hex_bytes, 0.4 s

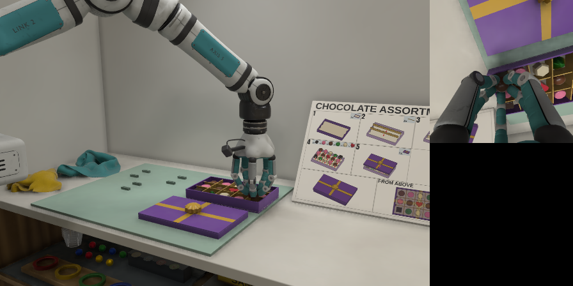R 96 339 991, 0 100 0, 20 0 98, 21, tips 0 -19 146, 19 -6 147, 11 15 146, -11 14 147, -17 -5 147. Base. Camera 401, 0 21 98, 100 1 0

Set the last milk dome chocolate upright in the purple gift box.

80280B852800800800F5A80080080081080380180C8168147EE81180C7ED7F5808800800800
